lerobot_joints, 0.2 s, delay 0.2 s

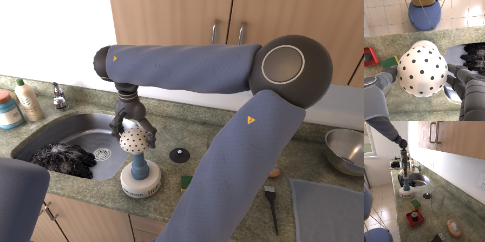R joints 152 24 -115 119 -65 50 102, 548 -40 1171, -1 -1 -100, 15 99 -1, 111, tips 0 -71 177, 15 62 178, -15 62 178. Torso joints 527. Camera -21 -344 1748, 77 17 -62, 24 -97 2
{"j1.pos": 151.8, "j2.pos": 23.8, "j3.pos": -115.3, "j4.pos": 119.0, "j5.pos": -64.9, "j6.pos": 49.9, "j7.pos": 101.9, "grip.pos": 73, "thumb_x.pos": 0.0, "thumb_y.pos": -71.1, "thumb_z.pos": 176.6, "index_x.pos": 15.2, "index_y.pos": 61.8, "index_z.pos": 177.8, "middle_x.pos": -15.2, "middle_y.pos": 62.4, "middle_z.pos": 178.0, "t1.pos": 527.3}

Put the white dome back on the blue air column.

{"j1.pos": 153.0, "j2.pos": 23.7, "j3.pos": -115.5, "j4.pos": 118.1, "j5.pos": -65.4, "j6.pos": 51.4, "j7.pos": 101.4, "grip.pos": 81, "thumb_x.pos": 0.0, "thumb_y.pos": -77.7, "thumb_z.pos": 176.5, "index_x.pos": 15.2, "index_y.pos": 71.3, "index_z.pos": 177.8, "middle_x.pos": -15.2, "middle_y.pos": 70.8, "middle_z.pos": 178.0, "t1.pos": 527.4}
